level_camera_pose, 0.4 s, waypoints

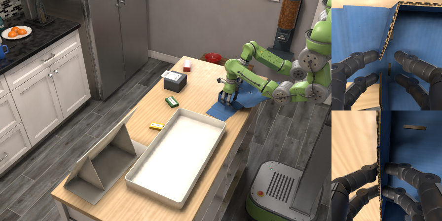R 414 1203 1694, -34 93 -15, 78 19 -60, 0, tips 19 -9 147, 18 3 142, -18 -2 142, -18 -15 143. L 368 1207 1529, 4 100 5, 64 -7 77, 21, tips 19 17 147, 18 -19 147, -18 -20 146, -18 20 147. Base. Camera 2133, 0 64 77, 100 1 0
R603801674466593485578519440000t500500500i500500500m500500500r500500500 L592802632504600505564493577021t500500500i500500500m500500500r500500500 B500500500

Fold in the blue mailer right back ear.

R604804673468593484578516439000t500524487i500479487m500480487r500518492 L593802632504600505564493577006t500492500i500508500m500508500r500492500
